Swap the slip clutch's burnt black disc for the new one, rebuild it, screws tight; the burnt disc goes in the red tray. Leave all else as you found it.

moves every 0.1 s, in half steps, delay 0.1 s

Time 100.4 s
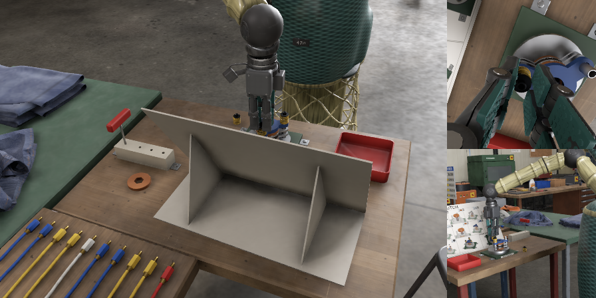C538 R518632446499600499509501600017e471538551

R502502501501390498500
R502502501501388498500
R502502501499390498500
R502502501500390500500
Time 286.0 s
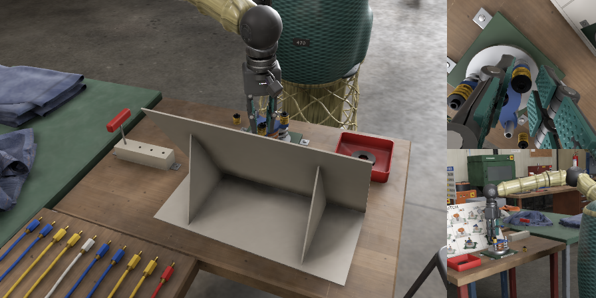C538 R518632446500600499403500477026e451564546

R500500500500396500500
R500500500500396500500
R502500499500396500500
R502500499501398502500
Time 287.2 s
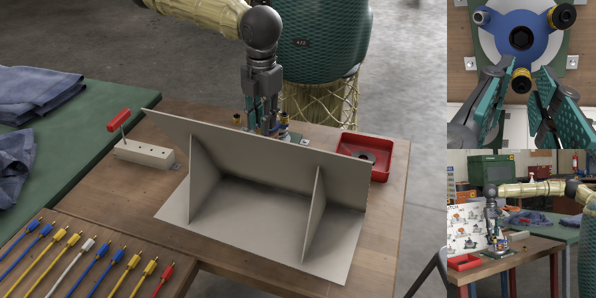C538 R517632446500600499587499450026e445581542

R500500500501396502500e498526492
R500500500500400500500
R500502500500432500500
R501500502500472500500
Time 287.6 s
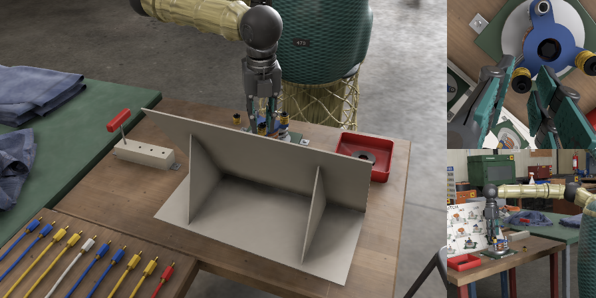C538 R517632446500600499597500522026e444586541

hold
R502498499500500500474
hold
hold
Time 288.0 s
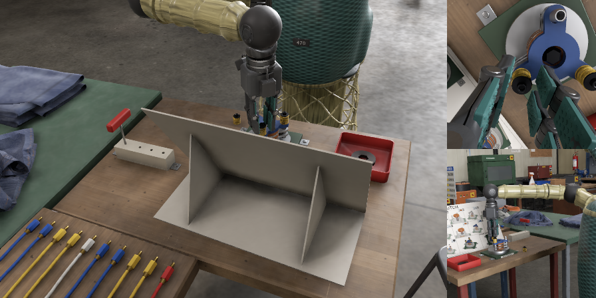C538 R517632446500600499596500528018e445586541

hold
R501500502500504500500
R501500502500536500500
R501500502500578500500
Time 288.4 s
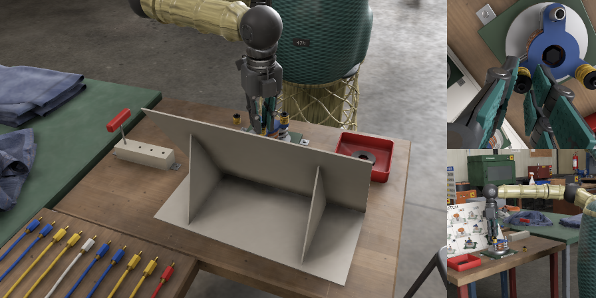C538 R517632446500600499597500523018e445585541

R500500500500600500500
R500500500500604500500
R500500500501604502500
R501500502501606502500e505482503
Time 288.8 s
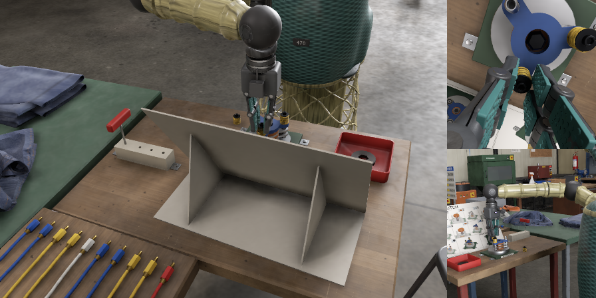C538 R517632446501600499588499452018e446580542

R501500502500604500500
R501502502502604499500
R501502502502606499500
R502502501500604500500
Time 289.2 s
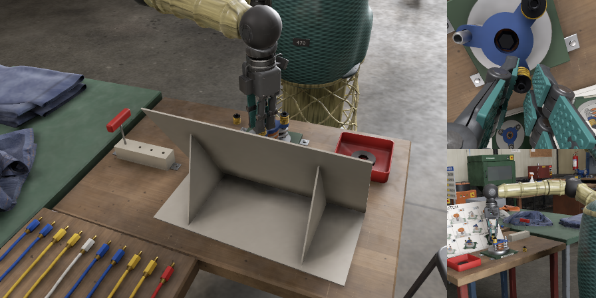C538 R518632446500600499527499404018e447576543

R502502501500604500500
R502502501502604499500
R502502501502604499500
R502502501502606499500
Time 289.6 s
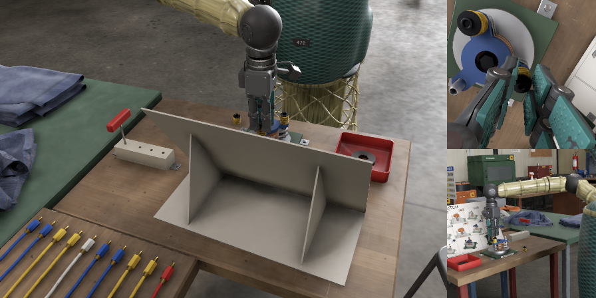C538 R518632446500600499442499419018e449569545

R502504501500604500500
R502504501501604502500
R502504501500604500500e514474505
R502504501500604500500
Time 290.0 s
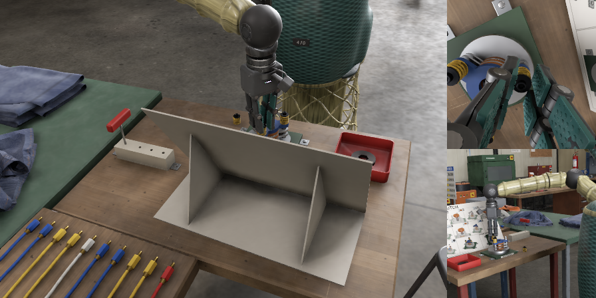C538 R518632446500600499401500485018e452562546

R502504501500604500500
R502504501502604499500
R502504501502604499500
R504504501500606500500
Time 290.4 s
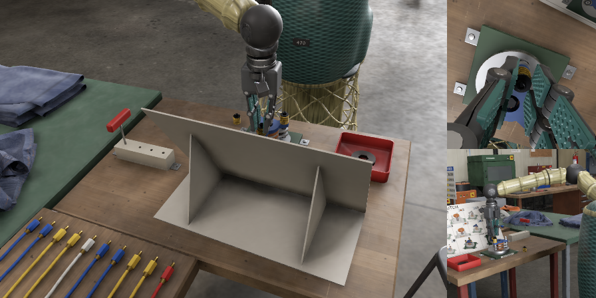C538 R518632446500600499415501552017e456555547

R504504501500608500500
R504504501500608500500
R504504501500608500500
R504504501500610500500
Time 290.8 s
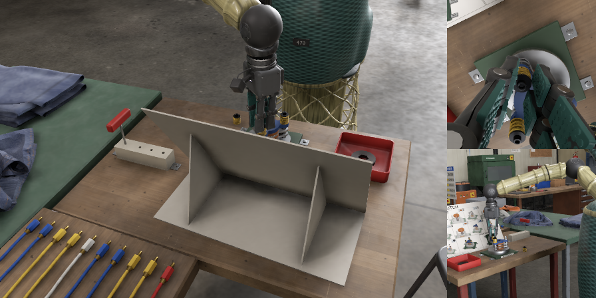C538 R518632446500600499480501598017e463546549

R504504501502610499500
R504504501502608499500
R504504501500606500500
R504504501500572500500
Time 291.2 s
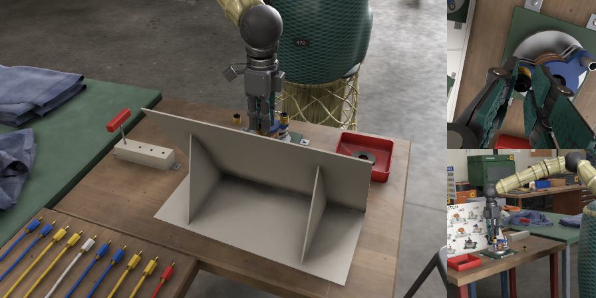C538 R518632446500600499559501581017e473537551

R504504501500528500500
hold
hold
R500500500500500500500
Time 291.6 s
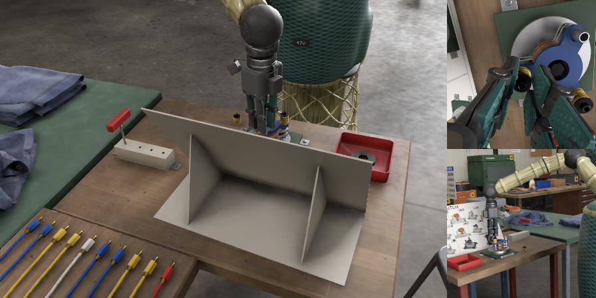C538 R518632446500600499576501565017e474536551

hold
hold
hold
R502500499500500500513
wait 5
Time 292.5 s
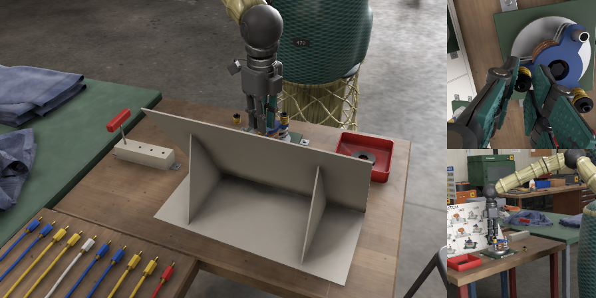C538 R518632446500600499576501565024e475536551

hold
hold
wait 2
R501478502500496500500
R500460506502486499515
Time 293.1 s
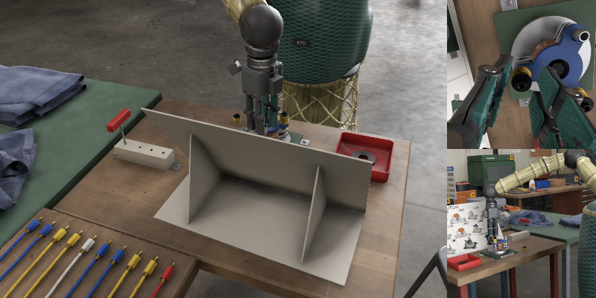C538 R518631446500600499575501566031e474535552

R494466524500452500500
R486486539500416500500
R480496549502398499500
R481500551502392501500
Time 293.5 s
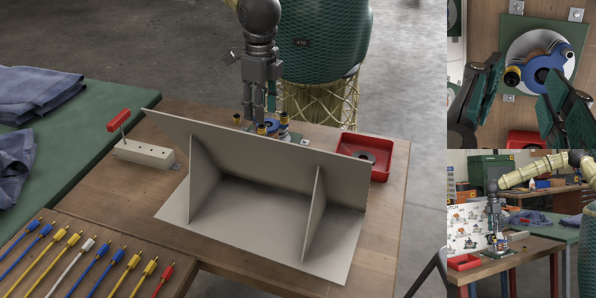C538 R516626452500600499539501592046e463537557

R485498550500392500500
R485498550500392500500
R481500551502392499500
R481500551502390499500
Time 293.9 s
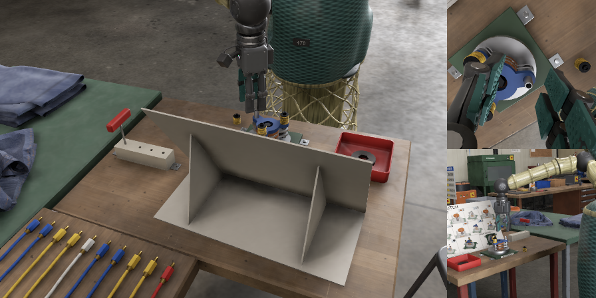C538 R512626464500600499458501591046e448544564

R483504550500390500500
R483512550500390500500
R483528550502392501500
R483544550502392501500
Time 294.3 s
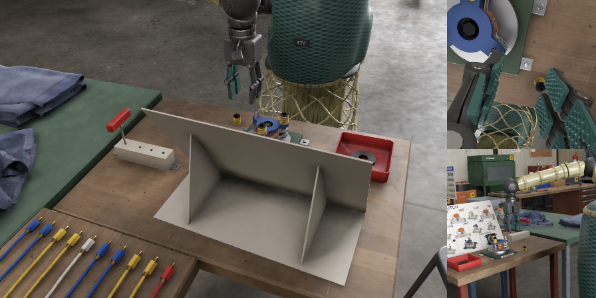C538 R508628475500600498404501529046e435553571

R482554548502396499500e445562519
R483552544502406499500e451562517
R487544535502426499500
R494530522500448500500
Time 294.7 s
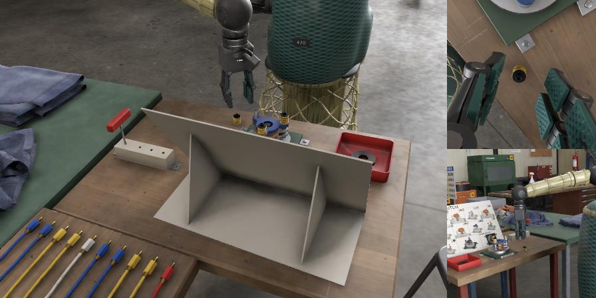C538 R504639485500600499410500456046e425565575

R499514513500472500500
R501504504
R500500500
hold
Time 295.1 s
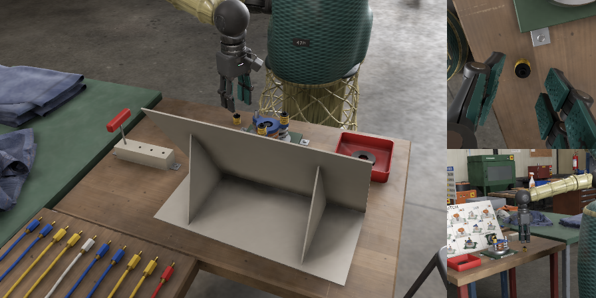C538 R503642487500600499420499441046e424567575

R500502500500500500487
R500516500
R500532500
R499542498
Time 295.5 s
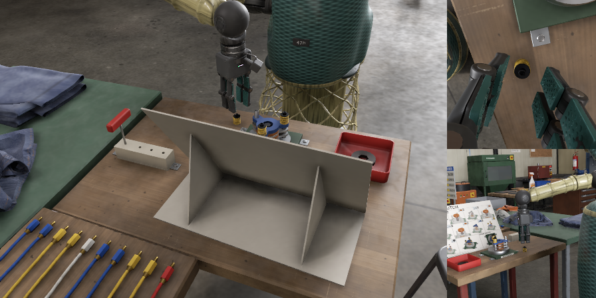C538 R503644487500600499420500441033e423568575

R499546498
R500542500
R500532500
R500516500
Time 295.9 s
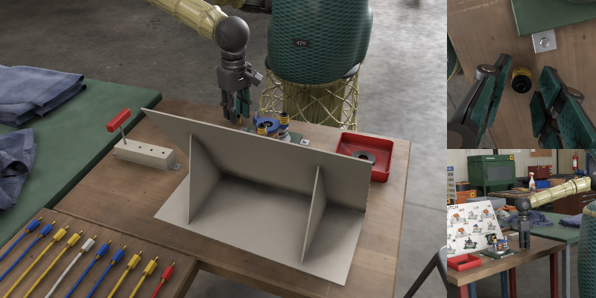C538 R503654487500600499419500441033e423572573

hold
hold
R502500499500500500468
hold
